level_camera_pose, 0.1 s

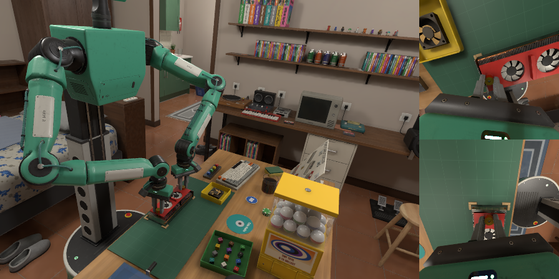R -156 709 813, 0 100 0, -96 0 27, 20. L -70 708 985, 0 100 -1, -82 0 -58, 20. Camera 773, 3 41 91, 100 -8 0
R461677453500600500404500527020 L483677496500600499418500442020

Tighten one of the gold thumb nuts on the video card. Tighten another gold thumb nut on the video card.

R461677454501600501404500526000 L483677496501600499419500442000
